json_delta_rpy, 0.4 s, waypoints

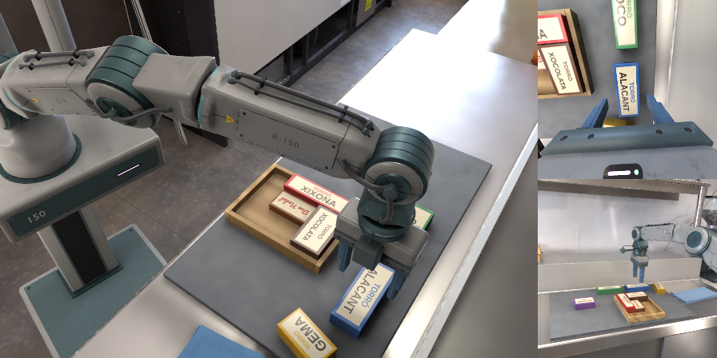R 712 263 85, 0 -2 -100, 97 25 0, 69. Camera 911 -83 680, -54 44 -72, 64 77 -1

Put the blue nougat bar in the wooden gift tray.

{"arm": {"position": {"x": 1.1, "y": 1.7, "z": -41.7}, "rotation": {"roll": 0.0, "pitch": -0.1, "yaw": -0.5}}}
